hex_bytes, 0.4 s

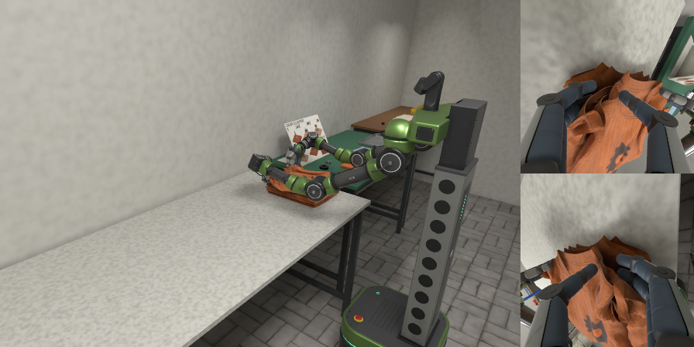R 208 784 2140, -42 82 -39, 62 58 53, 27, tips 0 -23 146, 12 21 147, -12 21 147. L 82 783 1971, 25 82 52, 32 -58 75, 31, tips 0 25 146, 12 -23 147, -12 -24 147. Base. Camera 1670, 1 36 93, 100 -3 0

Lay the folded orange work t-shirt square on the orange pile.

8728467DB7BA85C8A8C9E8008008008008008008008008008757C07D185186475FBF8800800800800800800800800800800800800
